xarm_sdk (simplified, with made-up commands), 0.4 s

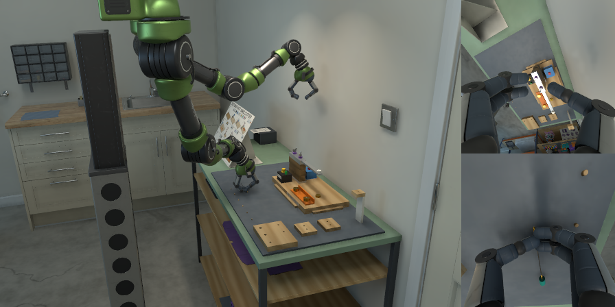R 438 217 12, 0 4 -100, -100 0 0, 0, tips 0 -6 128, 12 3 131, -12 2 130. L 759 338 381, -4 8 -100, 87 -49 -8, 26, tips 0 22 129, 12 -21 131, -12 -21 131. Base. Camera -46 -1343 778, 24 91 -34, 96 -27 -3
right.set_servo_cartesian([437.7, 217.4, 11.5, 179.8, 2.1, -90.2])
right.set_gripper_position(0)
right.move_thumb(0.0, -6.4, 127.6)
right.move_index(11.5, 2.7, 130.7)
right.move_middle(-11.5, 1.7, 130.2)
left.set_servo_cartesian([758.6, 337.7, 380.8, -175.5, -2.7, 60.1])
left.set_gripper_position(178)
left.move_thumb(0.0, 22.2, 129.3)
left.move_index(11.5, -21.1, 130.7)
left.move_middle(-11.5, -21.3, 130.9)
base.move(0.0, 0.0, 0.0)

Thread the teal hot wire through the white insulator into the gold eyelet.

right.set_servo_cartesian([437.8, 217.7, 6.4, 179.9, 2.1, -90.2])
right.move_thumb(0.0, 3.2, 121.1)
right.move_index(11.5, -6.5, 124.7)
right.move_middle(-11.5, -6.6, 124.4)
left.set_servo_cartesian([758.2, 337.6, 381.0, -175.5, -2.7, 60.1])
left.set_gripper_position(179)
left.move_thumb(0.0, 21.7, 128.9)
left.move_index(11.5, -21.5, 130.7)
left.move_middle(-11.5, -21.7, 130.2)
base.move(-0.1, 0.0, 0.0)
